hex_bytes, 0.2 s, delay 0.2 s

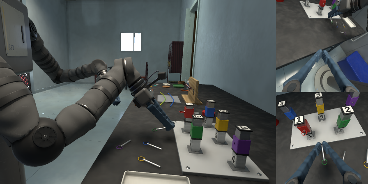R 116 234 575, 65 76 -9, -15 0 -99, 4. L -102 219 820, 46 64 -61, -66 -22 -72, 0. Camera 1103, 0 20 98, 100 -2 0

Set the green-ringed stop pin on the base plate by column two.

7CB8478847FB8047F3FFF800800800800800800FFF
